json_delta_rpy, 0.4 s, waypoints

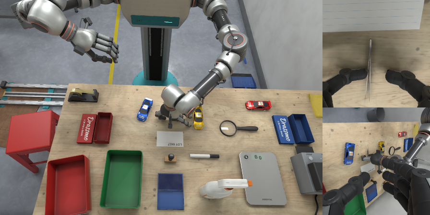R 551 -146 343, -1 71 -71, -1 71 71, 19, tips 0 -19 145, 23 18 146, 0 18 146, -23 18 146. L 640 90 4, 0 0 -100, -9 -100 0, 26, tips 0 23 129, 23 -103 129, 0 -21 131, -23 -103 129. Base. Camera 1058 33 921, -47 2 -88, -3 100 3

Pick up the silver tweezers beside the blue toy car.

{"right": {"position": {"x": -0.2, "y": -0.1, "z": 0.1}, "thumb": {"thumb_x": 0.0, "thumb_y": -0.3, "thumb_z": 0.1}, "index": {"index_x": 0.0, "index_y": 0.3, "index_z": 0.5}, "middle": {"middle_x": 0.0, "middle_y": 0.3, "middle_z": 0.5}, "ring": {"ring_x": 0.0, "ring_y": 0.3, "ring_z": 0.5}}, "left": {"position": {"x": 1.9, "y": -5.3, "z": 3.2}, "rotation": {"roll": -0.1, "pitch": -0.1, "yaw": 0.0}, "grip": 0.20, "thumb": {"thumb_x": 0.0, "thumb_y": -0.3, "thumb_z": -0.1}, "index": {"index_x": 0.0, "index_y": -0.3, "index_z": 0.4}, "middle": {"middle_x": 0.0, "middle_y": -0.3, "middle_z": 0.1}, "ring": {"ring_x": 0.0, "ring_y": -0.3, "ring_z": 0.5}}}
